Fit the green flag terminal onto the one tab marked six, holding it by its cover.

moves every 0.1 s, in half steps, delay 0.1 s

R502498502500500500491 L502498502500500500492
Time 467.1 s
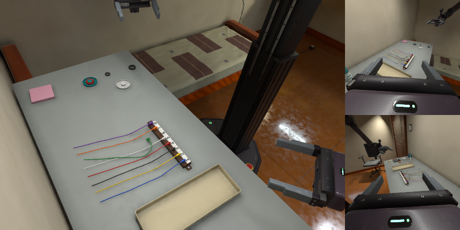C547 R479584429530520407405501469110e497510535 L560601310412518544545506589110e637521328

R503502490504500496500 L487500509506490494500
R504508472513502491481 L464504519519474485483
R505512460517502487500 L450508526526464480500
R505512458517502487487 L448508528526462480478
R503512460517502487500 L450508528528460480500
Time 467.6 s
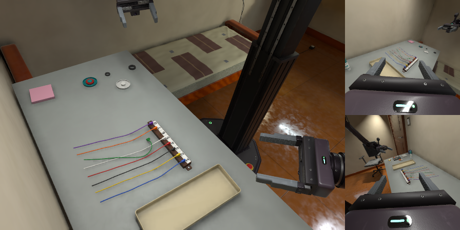C547 R480586422531526409405511471084e496511532 L551603314407523528526489596087e639517327

R505510458517502487491 L452508529528460480491
R505510458519502487500 L454508529528462478500
R505510460519502487491 L452508529528462478492
R505512460519502487500 L452510529526462478500
R507514460517502487490 L454510529526462480492
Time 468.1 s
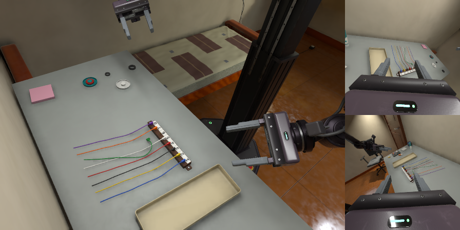C547 R481590411534538414407527476063e491515525 L537606321407538501486462591068e641513327

R505514460517502487500 L454510531528460480500
R505514460519502487492 L454512531528460478491
R505514462519502487500 L456514531528462478500
R507518462517502487497 L458514529526462480493
R507518464517502487500 L460516531526462478500
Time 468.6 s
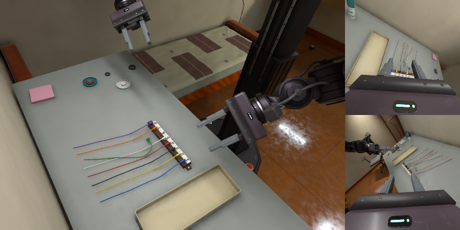C547 R482594399537547420411543484042e487519514 L524609329420558482447447566045e638520329

R506520466515502489500 L459518533528462478497
R504520466513502491500 L457520533528462478500
R506522468513502491495 L457522535528462478497
R504522468515502491500 L455524535528460480500
R504522468515502491500 L457526535528460480497
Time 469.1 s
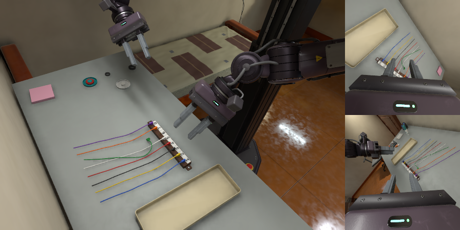C547 R483600389541554426416554492037e484523502 L512615338443578474418449527038e628536336

R504524468513502489500 L457528537528462478500
R506526470513502489495 L457528537526462478500
R506524470515502491500 L459530539526462478500
R506524470515502491500 L459530539528462480495
R506526470513502491500 L459528541528462480500
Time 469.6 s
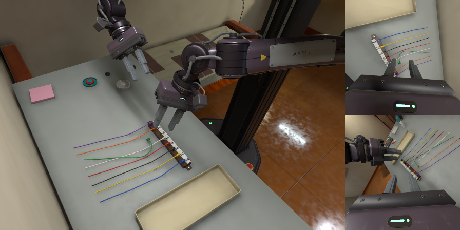C547 R484608380546559433422562501032e483525487 L500624348469593480408465482030e607554353

R506526470513502491500 L459528541528462480500
R504518476511502493500 L470520532521472486500
R503506490504500498497 L489506515509488493500
hold
R506496502500500500500
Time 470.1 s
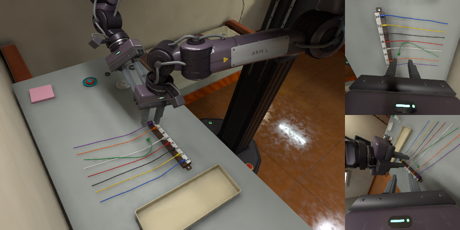C547 R484613374549561438426567507032e485526473 L492629355485599491412483456030e587557368

hold
hold
L500500500
hold
hold
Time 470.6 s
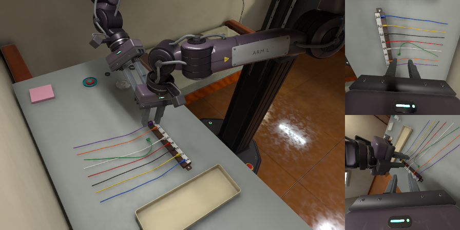C547 R484612374549561438426567507029e485526473 L492629355485598491412483456030e587557368

hold
hold
hold
R504498502
R506498502 L504498500
hold
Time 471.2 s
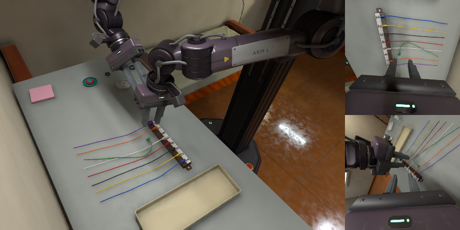C547 R485612375549561438426567507029e485526473 L492629355485598491412483456030e588557368

R504496502
hold
hold
R502500500
R502510500e501510492 L502510500e494512504
R504526502e500528494 L502526500e494528504
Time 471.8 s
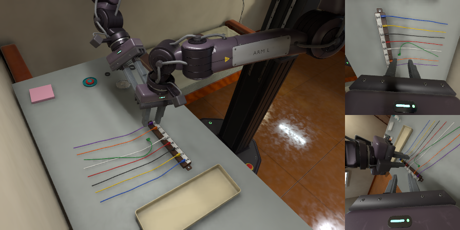C547 R485612375549561438426567507029e485527474 L492629355485598491412483456030e588557368

R504540502e503540492 L502540502e494538502
R502546500e503542488 L502544502e492538497
R502542500e503542490 L502544502e492538497
R502532502e498538498 L502534500e494540502
R502516502e498524500 L502516500e496528502
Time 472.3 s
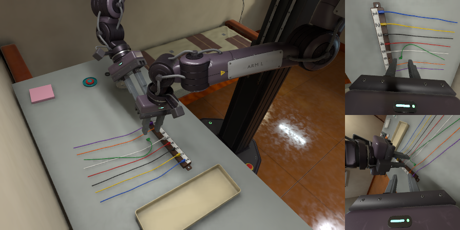C547 R485623375549561438426567507029e485537473 L492640355485598491412483456030e588567368

hold
hold
hold
hold
L500518498502500500494
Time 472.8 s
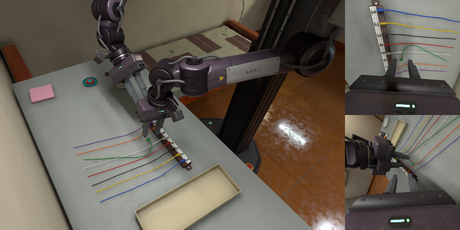C547 R485625375549561438426567507029e485540474 L492642355485598491412483456030e588571368

L500534496
L500534496
L498526496
L498522500
L500518500500500500494
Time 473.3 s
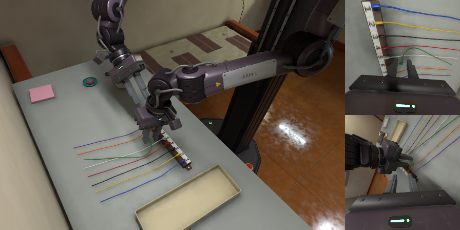C547 R485625375549561438426567507029e485540474 L492649354485599492412483456024e586570367

hold
L502502500
hold
L502498500500500500494
hold
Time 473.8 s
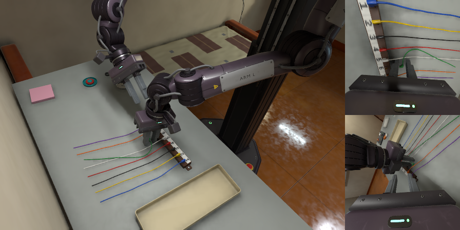C547 R485625375549561438426567507029e485540474 L491652354485599492412483456018e584569367

L502498502500500500496
hold
L502500500500500500497
hold
L502500500
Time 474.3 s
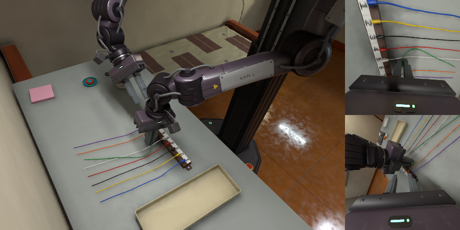C547 R485625375549561438426567507029e485540474 L491652354486599492412483456005e584569367

hold
hold
L502500500498500502504
hold
L502500500500500500500
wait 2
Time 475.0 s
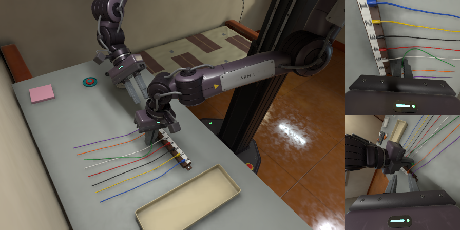C547 R485625375549561438426567507029e485540474 L491652354485599492412483456005e584569367

hold
R506502498 L500478502503514510500
R508504495500500500497 L500458502507528521500
R511506493 L502458502508532527500
R511506493 L502468504510534527500
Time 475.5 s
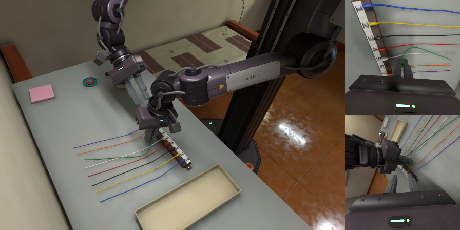C547 R485626374549561438426567507029e485540473 L491647354477597496409477465005e589570366

R508506495 L500478504510536527500
R506504494 L498486506510538529500
R508506495 L498490506512538531500
R508506495500500502496 L500490506512538529500
R508504495 L502490506510538529500
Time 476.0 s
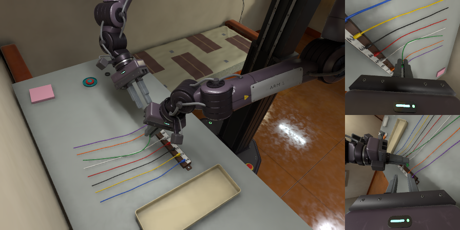C547 R487628372549561438426567507026e486541470 L490642355454587517411455493005e598570362

R506504494 L502488506510538529500
R506506494 L504488506510538529500
R508504495500500500497 L504488506510538529500
R508504495 L503490508512538529500
R506506496 L506490506510538529500
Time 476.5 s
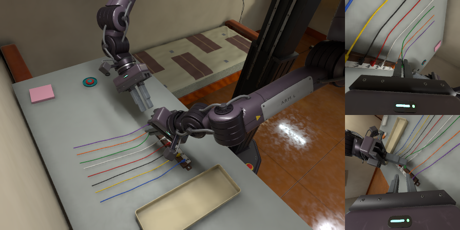C547 R489630370549561438426566507019e487542468 L491639357443570543429432518005e596567354

R506506496 L506488506508534527500
R508504497 L506488506509528521500
L506492506507520515500
R504500502 L504494504503512510500
L504494504500506504500
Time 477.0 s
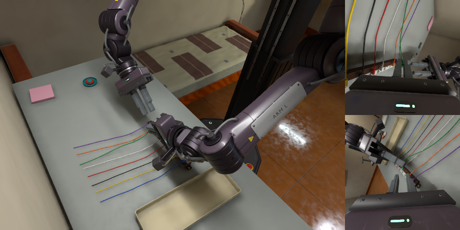C547 R490632368549561438426566507019e488543466 L491637358445553565453416528005e581559347

hold
hold
R502498502
hold
hold
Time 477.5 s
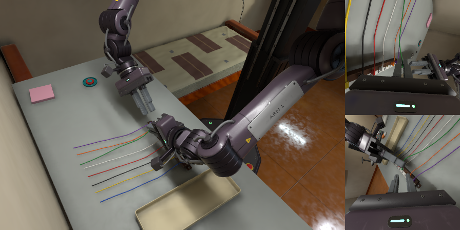C547 R490632368549561438426566507019e489543466 L492637358446552566455416529005e579558346

hold
hold
hold
L504496506
R502498504
L504496504
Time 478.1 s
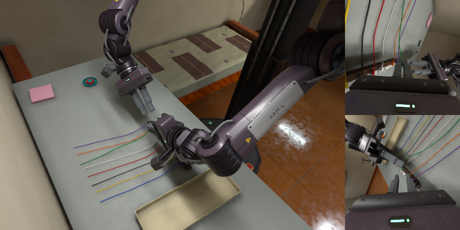C547 R490632368549561438426566507019e489543466 L492637358446552566455416529005e579558346

hold
hold
R511506489506502498500 L502496504
R520516475512506497500
R522516474
R517516483504502498500
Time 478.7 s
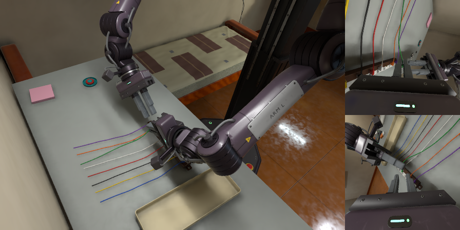C547 R492634365548563440427567511019e490543462 L491637358446552566455416529005e580558346

R515512487
R513510491
R508506497
hold
hold
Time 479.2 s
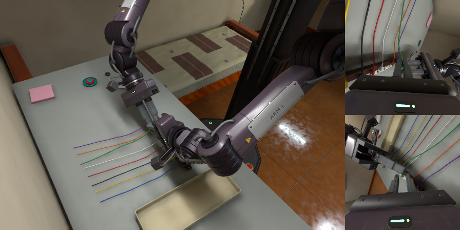C547 R495638361549564441427567513019e494545455 L492637358446552566455416529005e580558346

R502496504500500502481
hold
R502498504500500500500
hold
hold
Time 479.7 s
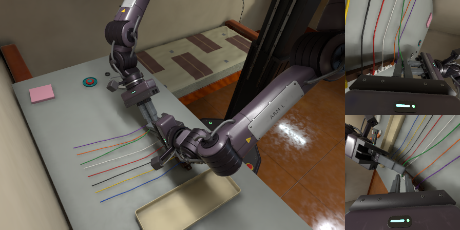C547 R495638361548564441427567513007e494545456 L492637358446552566455416529005e580558346

hold
hold
hold
L502496504500500502511
hold
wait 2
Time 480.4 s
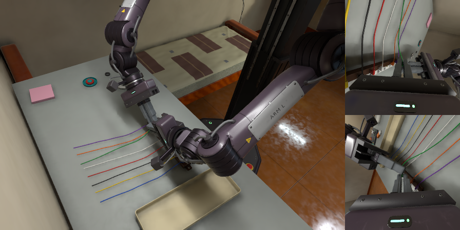C547 R495638361548565441427567514005e494545456 L492637358446552566455416529010e580558346

hold
hold
L512488495
L526474476
R506500502506506506500 L539466457
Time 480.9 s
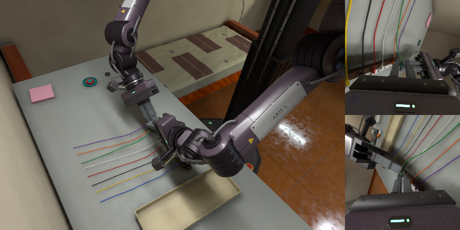C547 R495638361548564441427567513004e494545456 L493635357446552566455416529016e581559346

R510504501515518515500 L546462445e533480460
R510506501520526522500 L539468457e523476462
R508504503522528524500 L521484482e503484480
R508504503524530524500 Le490494493
R506504502524530524500
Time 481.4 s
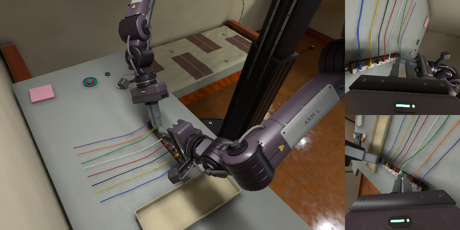C547 R497639361525580445422550538004e492546464 L501629346446552566455416529016e590556339

R508504503522528526500 L500496504
R510504505522528526500
R512506505524528524500
R512508505524528524500
R510512505522526524500
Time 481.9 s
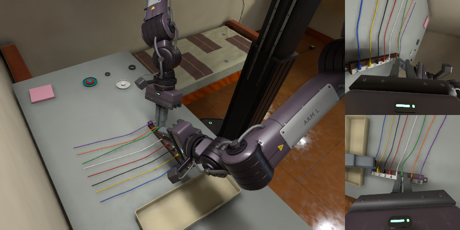C547 R500641361492592462429521567004e495548460 L501629346446552566455416529016e590556339

R508514507520524522500
R506512506517518515500
R506506506509512511500
R504502504506506506500
hold
